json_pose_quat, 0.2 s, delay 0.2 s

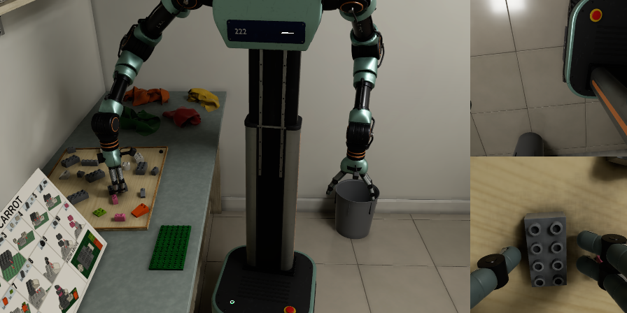R 233 -498 833, 2 2 -100, 81 59 3, 46, tips 0 -32 145, 12 31 146, -12 31 146. L 65 301 787, 0 0 -100, 0 -100 0, 126, tips 0 75 145, 12 -74 147, -12 -74 147. Base. Camera 1447 195 1681, -85 -19 -49, -21 98 -2
{"right": {"position": [0.233, -0.498, 0.833], "rotation": [0.002, 0.452, 0.892, 0.013], "gripper": 0.046, "thumb": [0.000, -0.032, 0.145], "index": [0.012, 0.031, 0.146], "middle": [-0.012, 0.031, 0.146]}, "left": {"position": [0.065, 0.301, 0.787], "rotation": [0.000, 1.000, -0.002, -0.002], "gripper": 0.126, "thumb": [0.000, 0.075, 0.145], "index": [0.012, -0.074, 0.147], "middle": [-0.012, -0.074, 0.147]}, "base": [0.000, 0.000, 0.000]}

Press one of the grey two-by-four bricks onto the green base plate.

{"right": {"gripper": 0.032, "thumb": [0.000, -0.024, 0.145], "index": [0.012, 0.024, 0.146], "middle": [-0.012, 0.024, 0.146]}}
